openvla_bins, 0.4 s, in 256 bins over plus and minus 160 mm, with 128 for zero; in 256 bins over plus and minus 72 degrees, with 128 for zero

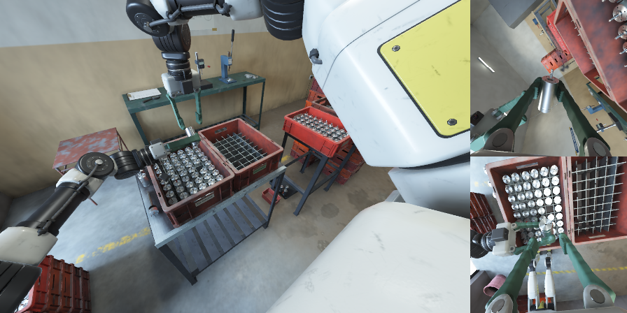R -161 -125 564, -1 73 69, 82 -39 42, 48. L -157 -68 617, 82 -39 43, -41 14 90, 27. Camera 650, 0 -74 -67

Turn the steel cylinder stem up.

128 125 125 125 128 128 45 128 128 128 59 161 92 26
